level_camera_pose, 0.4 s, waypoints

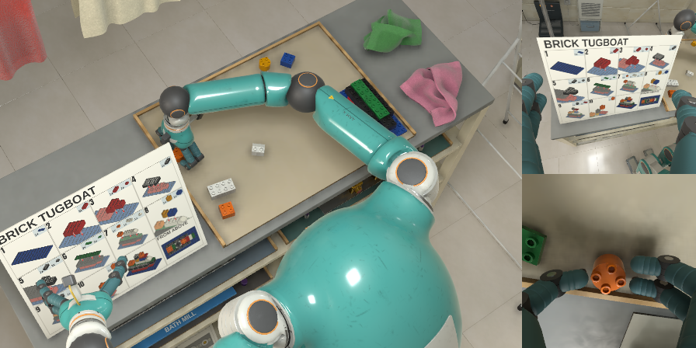R -120 1702 986, -1 100 -1, 75 0 -67, 38, tips 0 -28 130, 12 27 131, -12 27 131. L -254 1341 518, -22 58 78, 93 -11 35, 126, tips 0 75 145, 12 -74 147, -12 -74 147. Base. Camera 1720, 4 87 48, 100 -5 0
R470926497499600499575500433038t500500500i500500500m500500500 L436835379478558578593489535126t500500500i500500500m500500500 B500500500

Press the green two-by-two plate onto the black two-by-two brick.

R466918505500600498556499417041t500498500i500502500m500502500
